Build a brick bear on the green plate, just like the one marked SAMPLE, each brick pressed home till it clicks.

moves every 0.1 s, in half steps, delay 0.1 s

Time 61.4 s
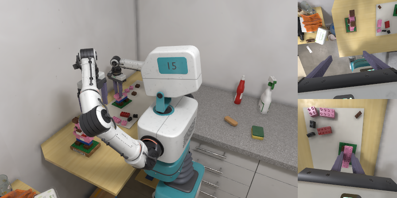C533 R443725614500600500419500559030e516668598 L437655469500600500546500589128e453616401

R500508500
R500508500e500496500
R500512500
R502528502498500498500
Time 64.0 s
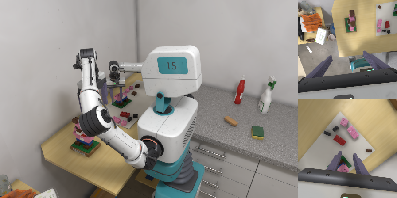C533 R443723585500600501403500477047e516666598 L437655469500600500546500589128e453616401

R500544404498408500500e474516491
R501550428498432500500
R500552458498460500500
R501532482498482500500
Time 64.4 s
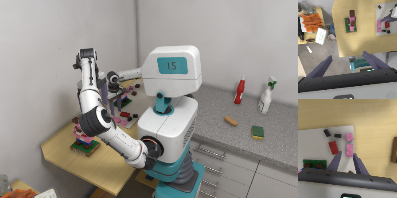C533 R443732566500600501437500423047e512669596 L437655469500600500546500589128e453616401

R500510494
hold
hold
R500510502
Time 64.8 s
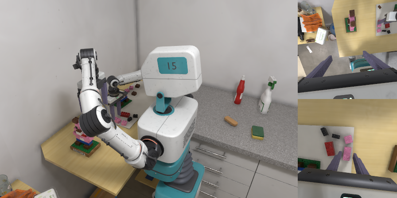C533 R443736563500600500443500418047e511671596 L437655469500600500546500589128e453616401

R500520502
R500528502
R498528500
R500522500
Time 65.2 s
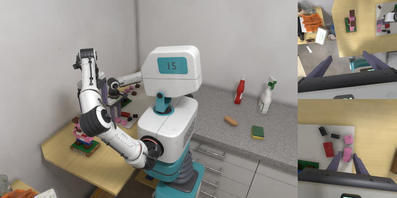C533 R443740563500600500443500418047e511673596 L437655469500600500546500589128e453616401

R500516500500500500460
R500510500500500500460
R500506500500500500460
R500502500502500500461
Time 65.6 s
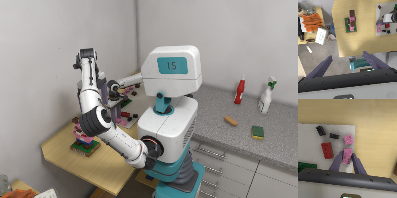C533 R443744563500600500443500418031e511674596 L437655469500600500546500589128e453616401

hold
R500502500500500500500
hold
hold
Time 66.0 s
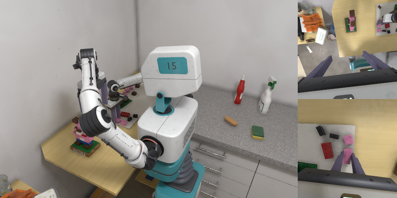C533 R443744563500600500443500418030e511674596 L437655469500600500546500589128e453616401

hold
R500474502500506500500
R500444506500516500500
R503414524500536500500
R508402548500558500500
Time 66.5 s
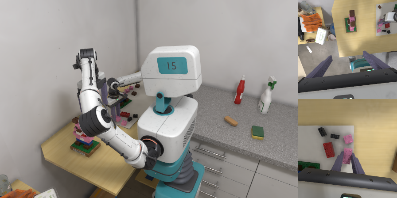C533 R443738564500600500438500421030e511672596 L437655469500600500546500589128e453616401

R511414578500574500500
R514438603500584498500e536472509
R516464617500588500500e536482511
R517484623502590500500
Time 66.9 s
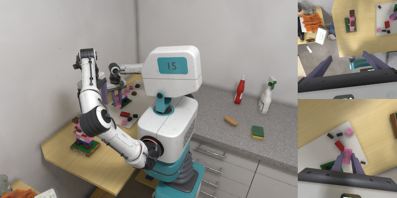C533 R445720580500600499407500464030e517665598 L437655469500600500546500589128e453616401

R517496627502590500500
R517502629502586500500
R517510627502576500500
R518516617502562500500
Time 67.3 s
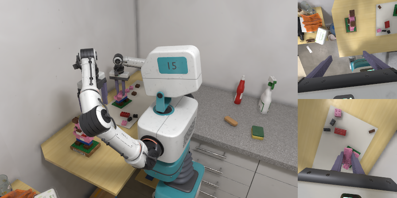C533 R449718608500600499405500530030e522664600 L437655469500600500546500589128e453616401

R511532578502538500500
R505542538502516500500
R500530512
hold
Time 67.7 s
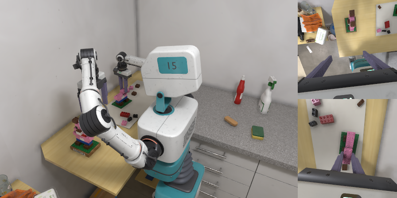C533 R452724625500600499419501559030e521668600 L437655469500600500546500589128e453616401

hold
R500500500
hold
R496502496
R494502494
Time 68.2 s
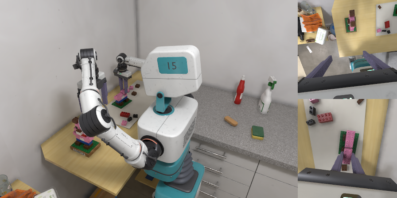C533 R451725626500600500419500559030e521668600 L437655469500600500546500589128e453616401

R496504496
R498504498
R500506498
R500506498
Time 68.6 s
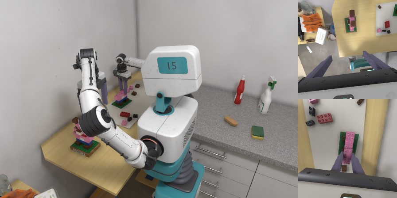C533 R451726625500600500419500559030e521668600 L437655469500600500546500589128e453616401

R500508500
R500514500
R504528502500500498500
R506544504498500494500
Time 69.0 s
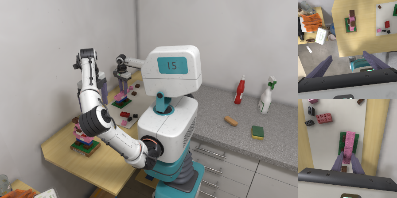C533 R451727625500600500419500559030e521669600 L437655469500600500546500589128e453616401

R506544504
hold
hold
hold
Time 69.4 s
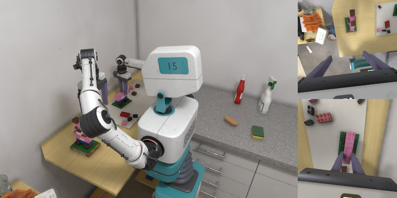C533 R451728625500600500419500559030e520669600 L438655468500600501546500589128e453616401

R504522502498500498500
R500504500500500500510
R500500500
hold
hold
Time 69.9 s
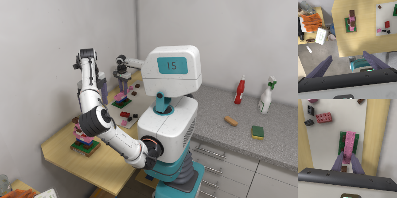C533 R451728625500600500419500559038e521669600 L437655469500600500546500589128e453616401

R500494500
R500472498500498500500
R500452488500490500507
R504454454500460500500e514476501
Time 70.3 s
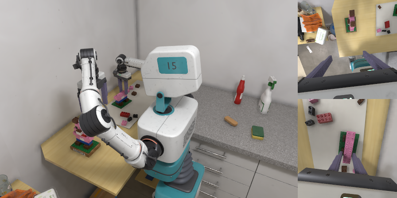C533 R451725625500600500419500558040e521668600 L437655469500600500546500589128e453616401

R507468418500428500500e528480505
R512484408500412500500
R511498412500408500500
R509506418498408498500
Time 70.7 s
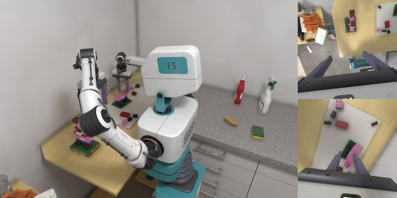C533 R452718610500600501401500516047e526665601 L437655469500600500546500589128e453616401

R509510420498408498500
R509516420498408500500
R509526422498408500500
R507544428498408498500e498514502
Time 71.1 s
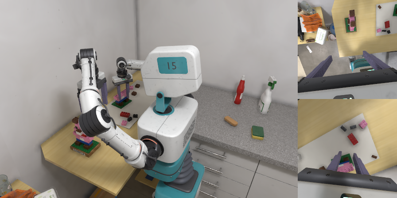C533 R454720592500600501415500448047e528666602 L437655469500600500546500589128e453616401

R504560436500414498500e496518502
R504564458500436500500e496522502
R503558480498460500500
R502536494498482500500
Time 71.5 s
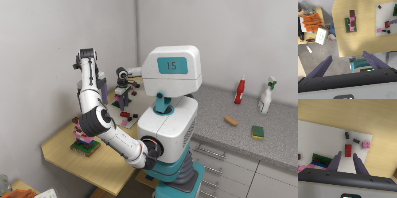C533 R456731579500600501461501408047e527670602 L437655469500600500546500589128e453616401

hold
hold
hold
R498510502
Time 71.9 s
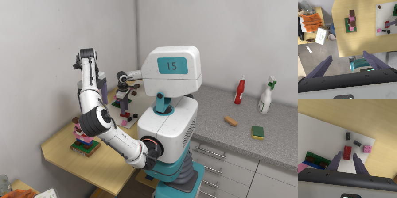C533 R456736578500600500468500405047e527672603 L437655469500600500546500589128e454616401

R498520502
R500526502
R500528500
R500522500
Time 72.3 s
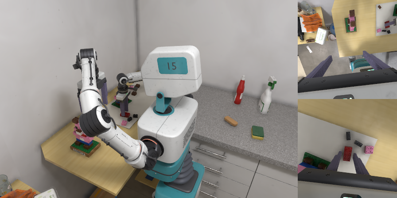C533 R456740579500600500468500405047e527674603 L437655469500600500546500589128e454616401

R500516500500500500460
R500510500500500500460
R500506500500500500460
hold
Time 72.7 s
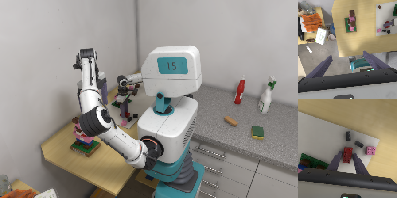C533 R456744579500600500468500405047e527675603 L437655469500600500546500589128e454616401

hold
R500500500500500500469
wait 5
R500474500500508500500
R500446504500522500500
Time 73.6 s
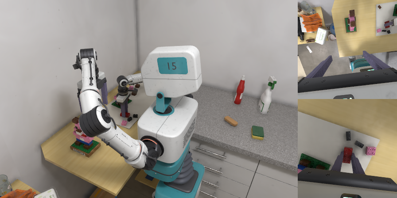C533 R456744579500600500468500405031e527675603 L437655469500600500546500589128e453616401

R497426516500548500500
R495420528500574500500
R490428542500586500500e496464494
R488444552500588498500
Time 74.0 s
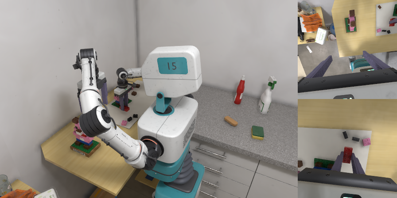C533 R455729582500600500437500422031e527670602 L437655469500600500546500589128e453616401

R486460561500590500500
R483474567502590500500
R483484573502590500500
R483492575502588500500
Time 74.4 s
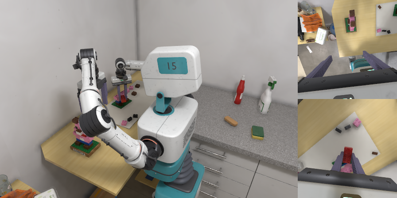C533 R452719595500600499402500479031e526666601 L437655469500600500546500589128e453616401

R483496583502588500500
R481500585502582500500
R483508571502560502500
R488516550502536502500
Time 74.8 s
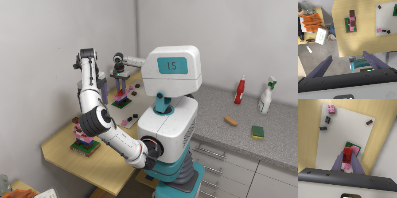C533 R448718612501600499410501544031e520665599 L437655469500600500546500589128e453616401

R495512526502516502500
R498506508
hold
R500500500
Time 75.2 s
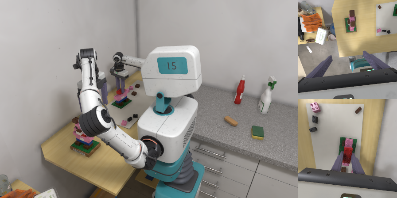C533 R447720619500600500419500559031e518666598 L437655469500600500546500589128e453616401

hold
R500502500
R500506498e500494500
R500508498
R500506498
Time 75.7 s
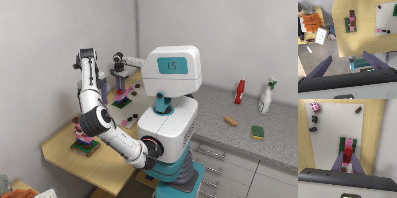C533 R447721619500600500419500558031e518666598 L437655469500600500546500589128e453616401

R500508500
R500512500
R502530502498500498500
R506548502496500494500
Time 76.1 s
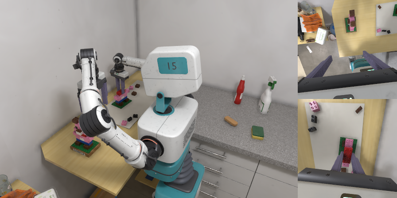C533 R447722619499600500419499558031e519666599 L437655469500600500546500589128e453616401

R506548504
R506546504
hold
hold
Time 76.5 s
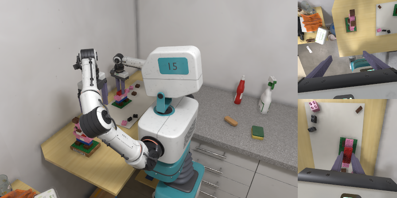C533 R447723619499600499419500558031e518667599 L438655468500600501546500589128e453616401

R502522502500500496500
R500504500500500498510
R500500500
hold
R500500500502500500500
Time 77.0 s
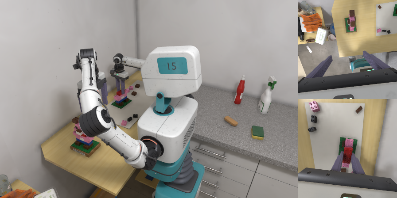C533 R447723619500600499419500558031e518666599 L437655469500600500546500589128e453616401

hold
hold
R500494500
R506472502500504500500
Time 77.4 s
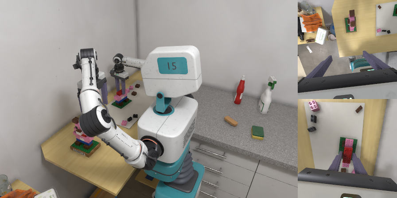C533 R447723619500600500419500558041e518666599 L437655469500600500546500589128e454616401

R518452509500512500523
R561462528502540496500
R602486548504570494500
R618508559504588494500
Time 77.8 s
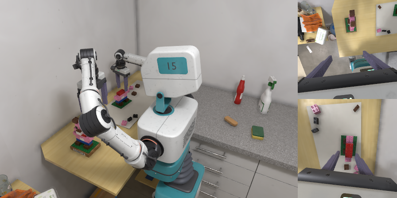C533 R453716622501600501428500570064e522664600 L437655469500600500546500589128e453616401

R616518554502596492500
R608522550502598490500
R604524548500600490500
R606526550498600490500e552510504
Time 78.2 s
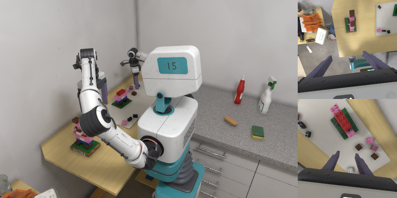C533 R478719634507600501490500600064e540667604 L437655469500600500546500589128e453616401

R608530552496598490500
R608536552496594492500
R604548550496586492500
R577554537496562494500
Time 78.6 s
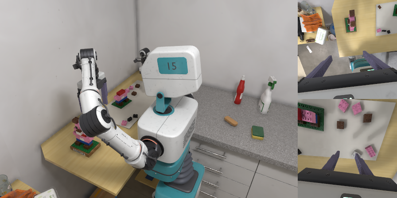C533 R501725646511599491561501579064e552670605 L437655469500600500546500589128e453616401

R545552522498536496500
R518530509500516498500
R504510502
hold
